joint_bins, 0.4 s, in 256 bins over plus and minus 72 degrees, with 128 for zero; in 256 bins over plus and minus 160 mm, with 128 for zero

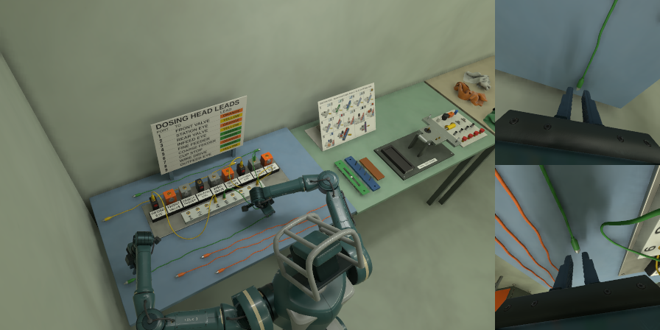R joints 107 17 -112 93 -83 96 -20, 461 -124 51, 2 -42 -91, 100 2 1, 18. L joints 106 73 -104 91 -105 96 -67, 448 523 79, 1 34 -94, -99 -12 -5, 18. Torso joints 308. Base. Camera -211 456 1451, 53 -34 -77, -47 -88 7

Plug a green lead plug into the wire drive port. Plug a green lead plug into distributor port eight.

128 128 128 128 128 128 128 42 124 132 125 128 120 121 117 41 128 128 128 128
